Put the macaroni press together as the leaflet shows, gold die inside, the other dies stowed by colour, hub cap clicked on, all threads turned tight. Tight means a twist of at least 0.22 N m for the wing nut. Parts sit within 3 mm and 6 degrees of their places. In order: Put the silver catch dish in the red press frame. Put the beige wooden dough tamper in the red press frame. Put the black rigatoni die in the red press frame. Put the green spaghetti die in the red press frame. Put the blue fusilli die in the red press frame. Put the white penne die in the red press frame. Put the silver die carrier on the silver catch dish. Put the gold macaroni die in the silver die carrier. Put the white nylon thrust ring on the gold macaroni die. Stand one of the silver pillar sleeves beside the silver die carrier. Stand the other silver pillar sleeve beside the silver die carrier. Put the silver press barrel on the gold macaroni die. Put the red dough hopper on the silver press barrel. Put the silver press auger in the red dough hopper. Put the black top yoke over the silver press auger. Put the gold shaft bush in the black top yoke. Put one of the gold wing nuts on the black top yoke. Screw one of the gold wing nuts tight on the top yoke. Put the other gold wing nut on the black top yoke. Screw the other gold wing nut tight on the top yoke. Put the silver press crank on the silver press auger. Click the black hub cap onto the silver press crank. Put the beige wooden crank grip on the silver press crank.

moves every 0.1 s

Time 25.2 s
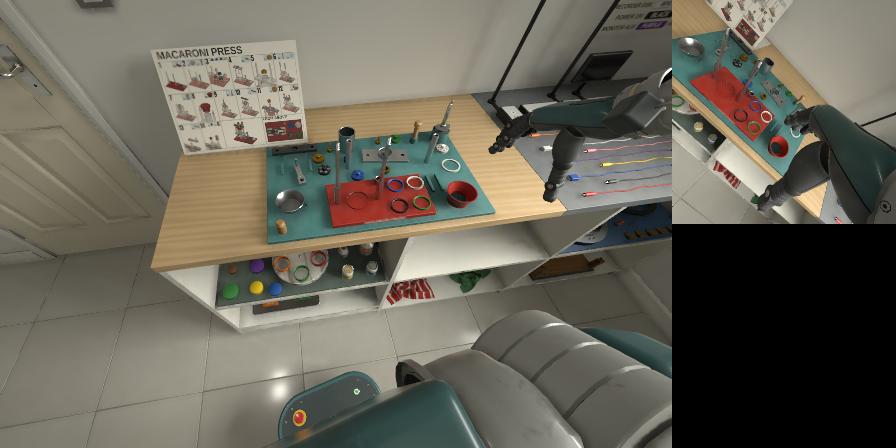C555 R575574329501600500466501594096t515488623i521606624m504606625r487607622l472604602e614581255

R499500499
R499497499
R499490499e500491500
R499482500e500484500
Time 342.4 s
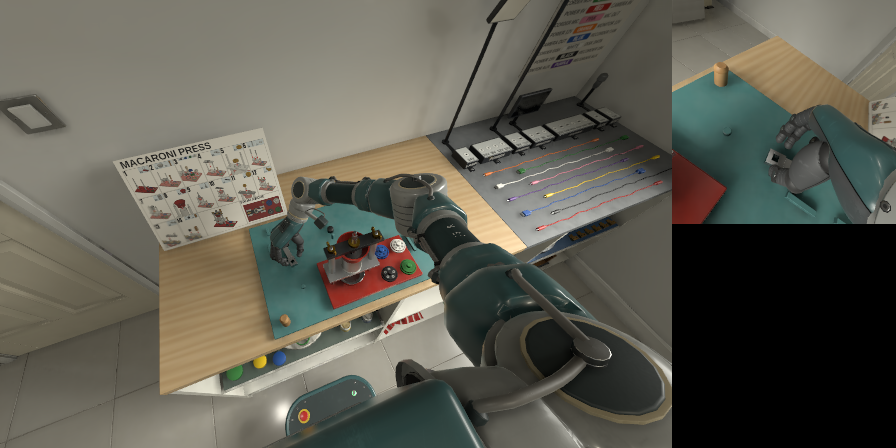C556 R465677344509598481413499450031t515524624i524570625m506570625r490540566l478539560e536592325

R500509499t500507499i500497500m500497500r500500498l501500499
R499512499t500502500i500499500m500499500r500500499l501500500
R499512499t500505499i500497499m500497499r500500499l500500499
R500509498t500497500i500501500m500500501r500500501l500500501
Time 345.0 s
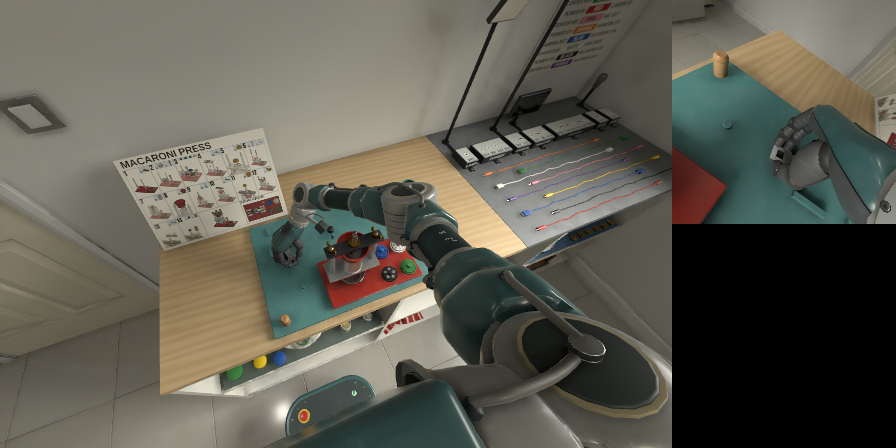C556 R465682344509598480413498450017t515531624i524562625m506562625r490540559l479540553e533595323

R500469499t502517494i499491497m500491496r500501498l500501498e514482510
R501457498500501500500t502517495e521475513
R504450498500509500500t502518494i499490497m500490496r499501499e534471512
R508448496500519500500e546470508
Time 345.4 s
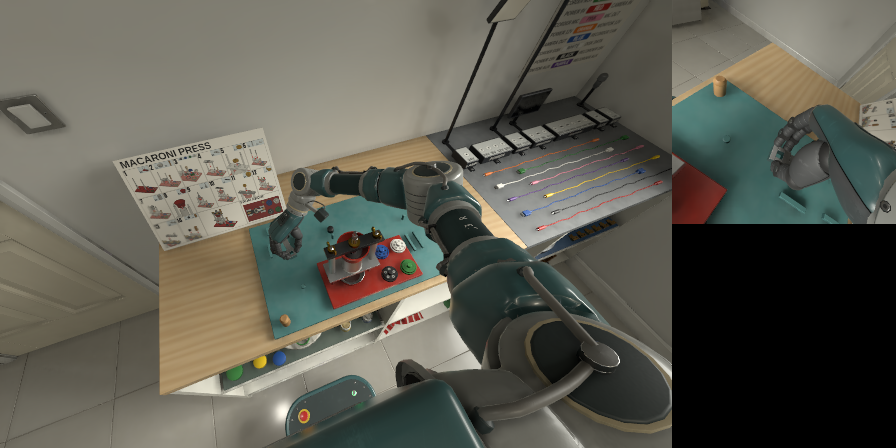C556 R466666344509598481411499455017t515530624i524562625m506562625r490541557l478541551e544585327

R512447496500528500500t502519494r500502499e554467502
R516449495500534500500t502521493i498489497e556464497
R521451493499536500500t503524492i498488496m499488495e555461492
R524453491499536500500t503525491
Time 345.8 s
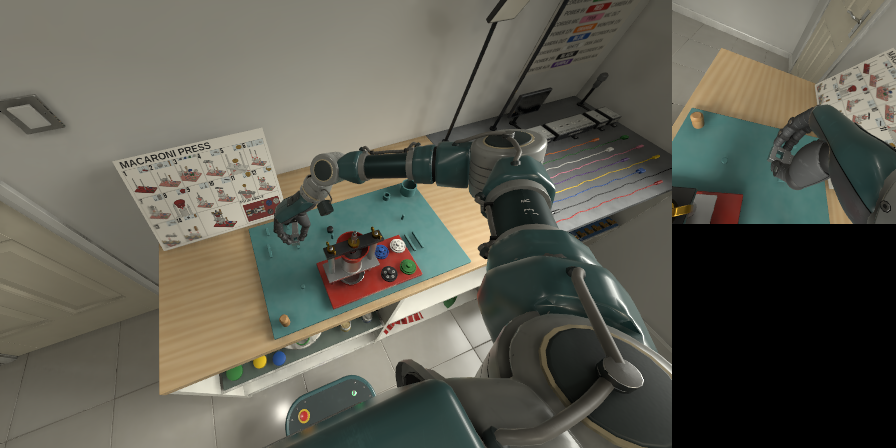C556 R472645343500598480400500499017t515531624i524562625m506563626r490543556l478541551e567569326

R527457490499536500500m499487494
R529461488499534500500i497487495
R533464487499534500500e549487468
R537466487499536500500
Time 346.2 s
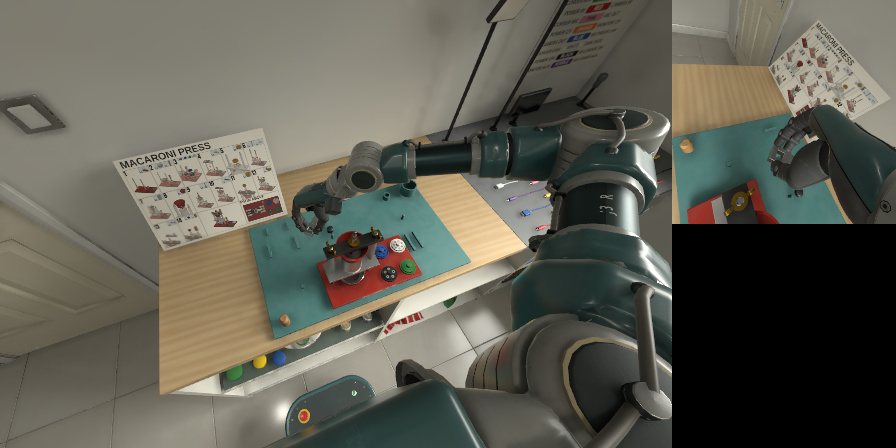C556 R485628339490598482412500548016t515531624i523562625m506562625r490543556l478541551e588558316

R540469487500537500500
R540470488500537500500
R539476488500534499500
R536484489499529499500
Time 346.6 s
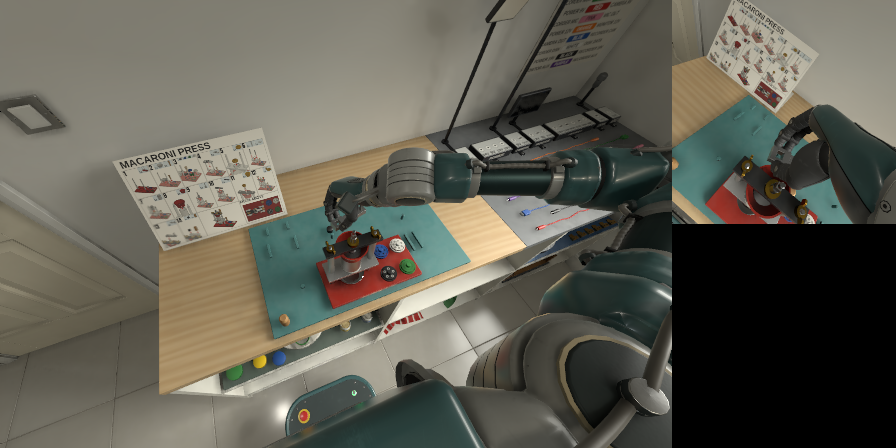C556 R502615335482598491449499586016t515531624i523562625m506562625r490543556l478541551e603555300

R525497492499520499500
R514509495499510499500
R505510497
R501505499500501499500
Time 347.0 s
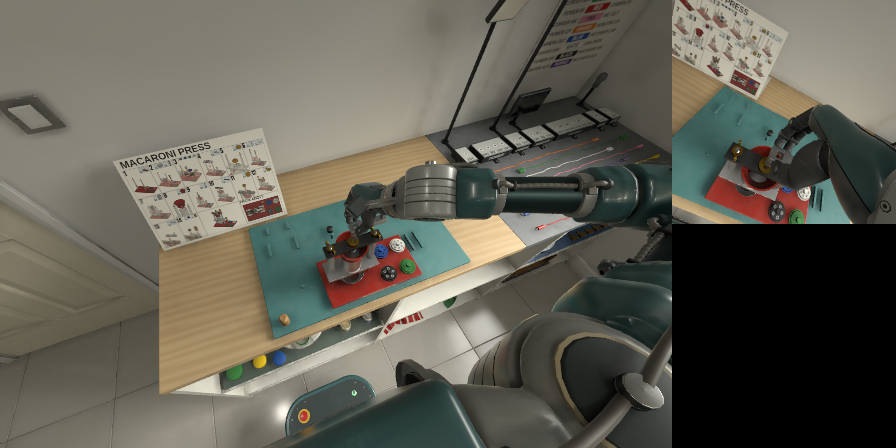C556 R510616333481598493466500594016t515531624i523562625m506562625r490543556l478541551e607555294

Rt502523491i499489496m500489495
Rt501518494i499491497m500492496
hold
hold
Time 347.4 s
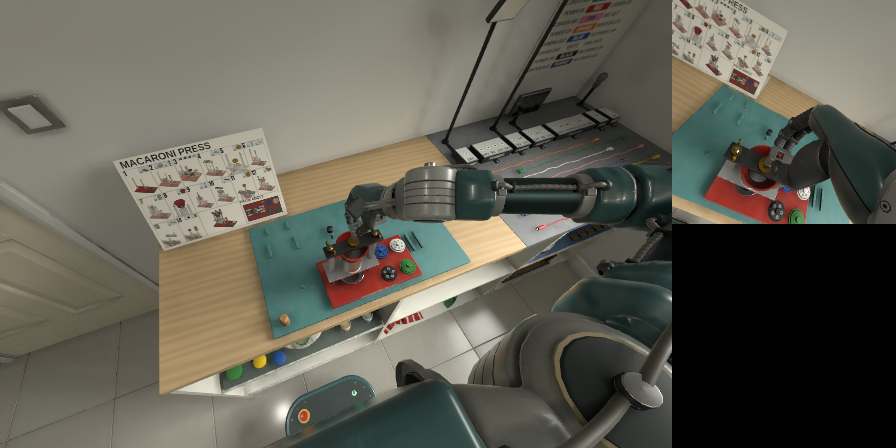C556 R510617333482598494467500594017t514531624i523562625m506563625r490543556l478541551e607555294

R499500498
R498502498501499500500
R498504498501498500500
R498505499
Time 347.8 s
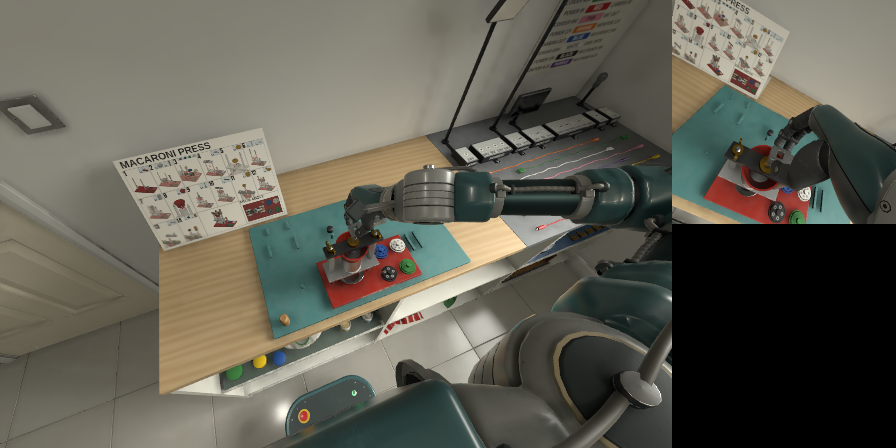C556 R510618333482598494465499594017t514531624i523562625m506563625r490543556l478541551e607556294

R499505499
R499505498
R500504498
R499504498
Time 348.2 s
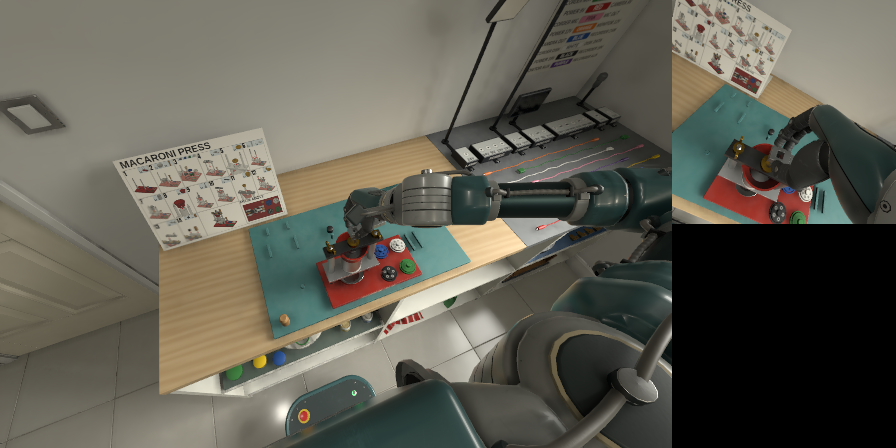C556 R510620333482598494465499594017t514531624i523562625m506563625r490543556l478541551e607556294

R499505499
R499505499
R499505499
R500505498
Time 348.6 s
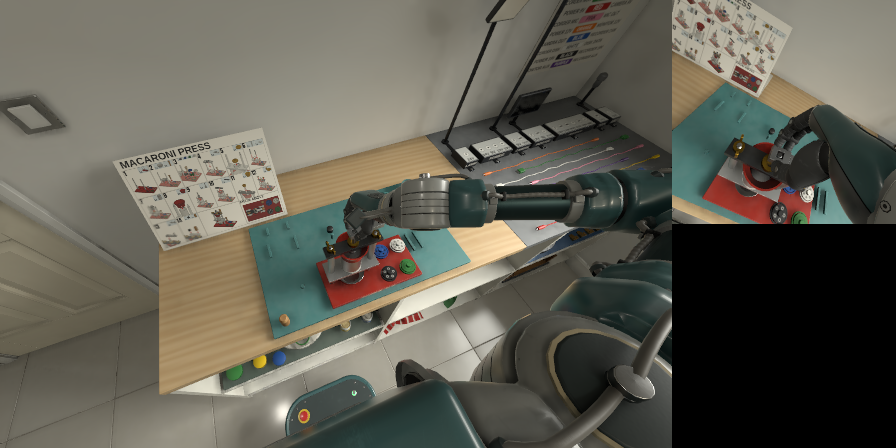C556 R510622333482598494465499594017t514531624i523562625m506563625r490543556l478541551e606557295

R500505498
R499504498
R499504499
R499504499
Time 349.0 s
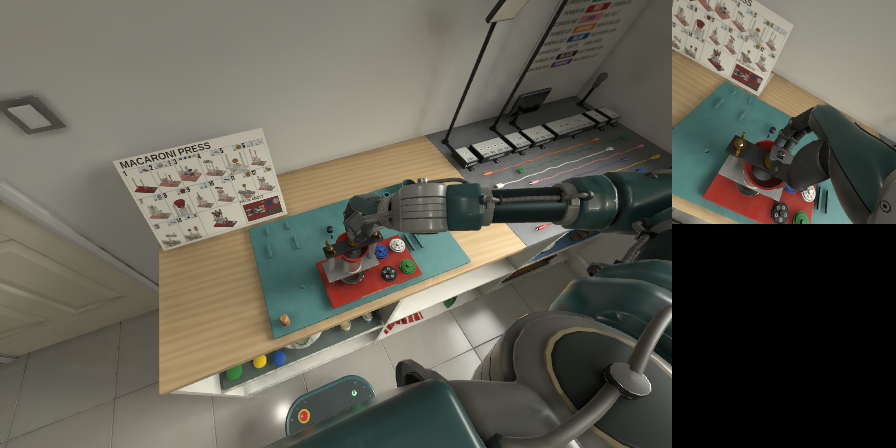C556 R510624333482598494465499594017t514531624i523562625m506563625r490543556l478541551e606557295

R499503499
R499501498
Rt503519494m500491497
Rt503521493i499489496m500490496
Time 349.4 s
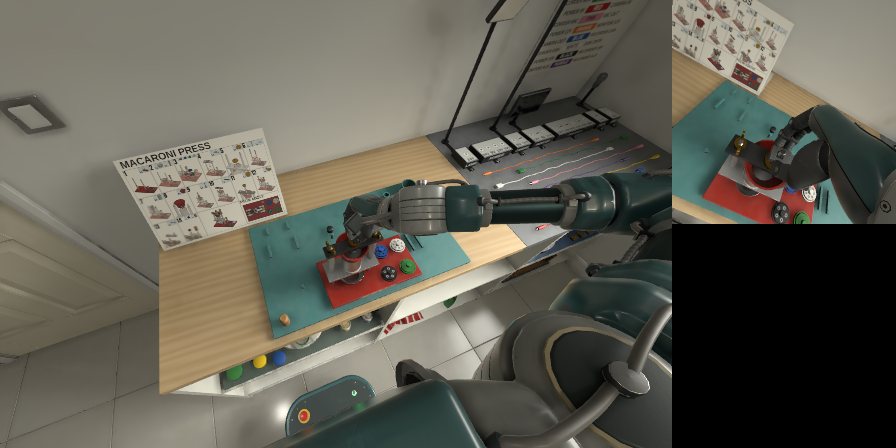C556 R510625333482598494465499594017t514531624i523562625m506563625r490543556l478541551e606558296

Rt503524492i499488496m500488496
Rt502514496i499493498m499493498
Rt500502500i499499500m499499500
Rt500499500i499501500m500501500
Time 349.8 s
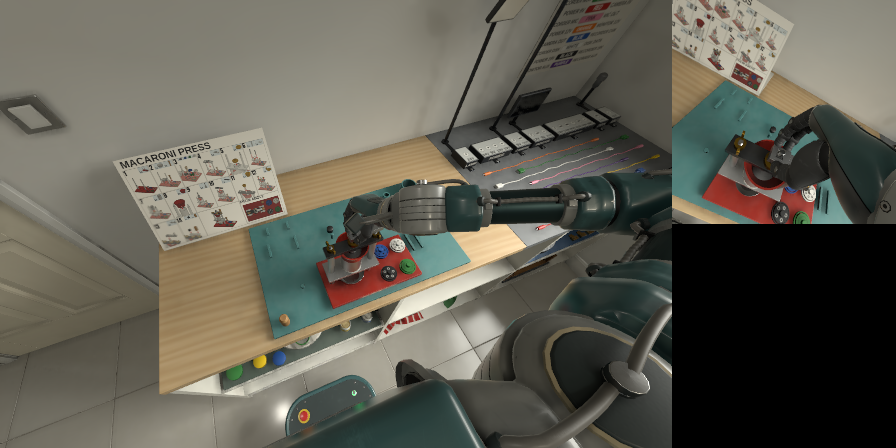C556 R510625333482598494465499594019t514529624i523563625m506563626r490543556l478541551e606558296

Rt500499500i500502500m500502500
Rt500499500i500502500m500502500
Rt500498500i500503500m500503500
Rt500495500i500505500m500505500r500499502l500499501
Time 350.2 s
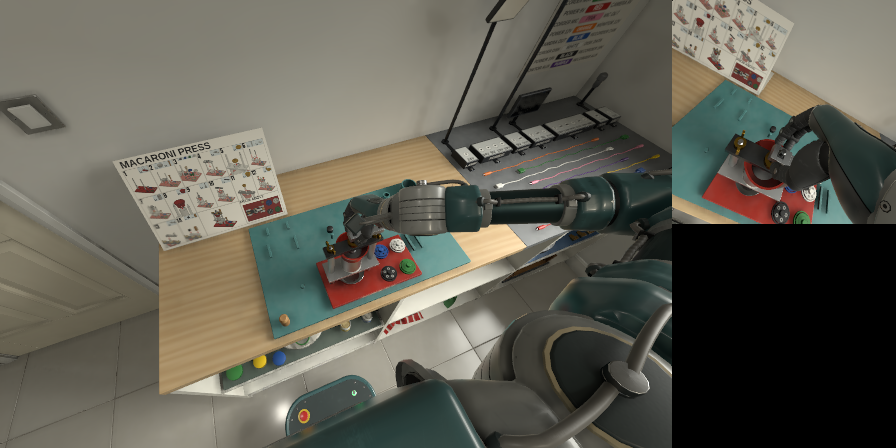C556 R510625333482598494465499594024t514527624i523566625m506566626r490543556l478541551e606558295

Rr500499504l501497503
Rr500497505l500498505
Rt501499500r500499506
R499499499l500500502
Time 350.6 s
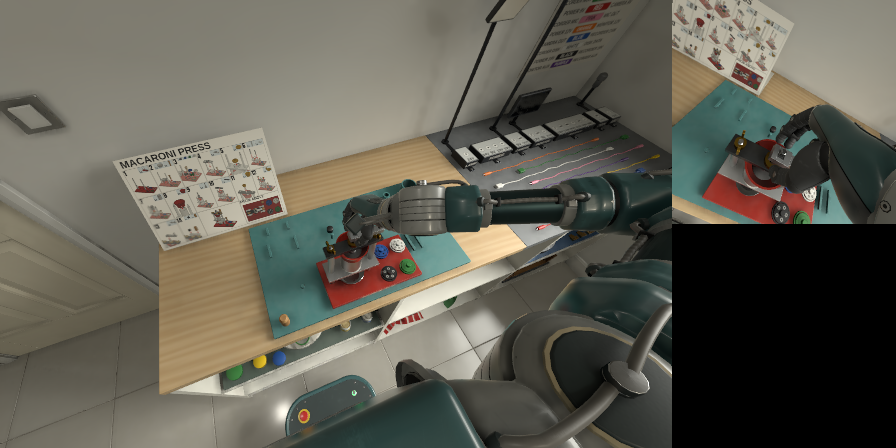C556 R510625333482598494465499594031t515524624i523569625m506570626r490540563l478539556e606558295

Rr499501503l501500502
R499496499r500500502
R499489499r500500502l500500502
R499482501l500500502
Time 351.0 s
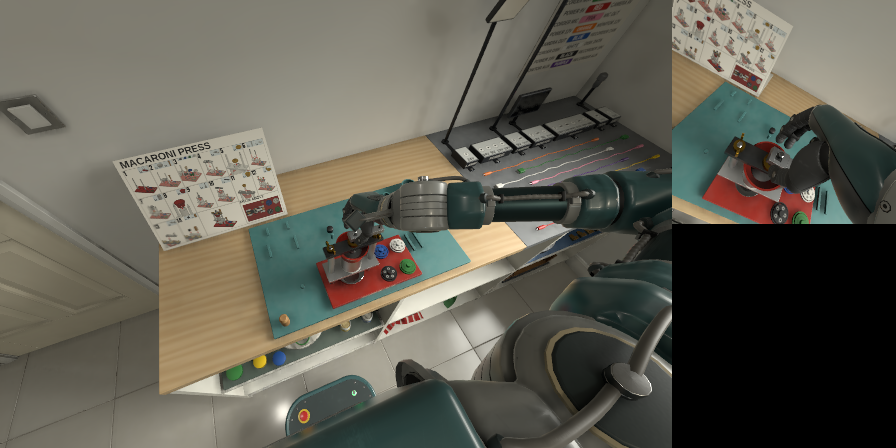C556 R509622333482598494465499594031t515523624i523569625m506570626r490541565l479539558e606557295

R496475507500498499500
R492476516501493499500
R487490529501485498500r500499500e492494514
R484506538502479497500
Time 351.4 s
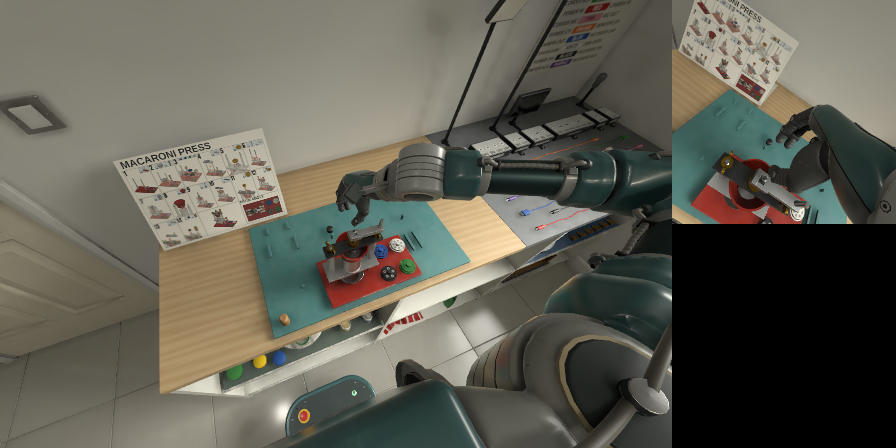C555 R507616340484598493455499589031t515523624i523569625m506570626r490541566l479539559e604555299

R483519543503476497500
R483528541503474497500
R485534538503474497500
R486538535504474497500
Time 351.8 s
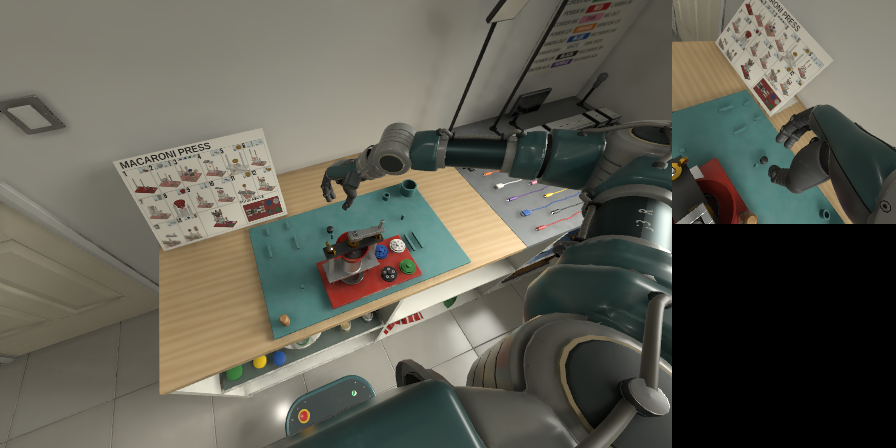C556 R500628360493599491422500563031t515523624i523569625m506570626r490540566l479539559e594557310

R487543531505473497500
R489546526505473498500
R491549521505473499500
R493552515505473499500
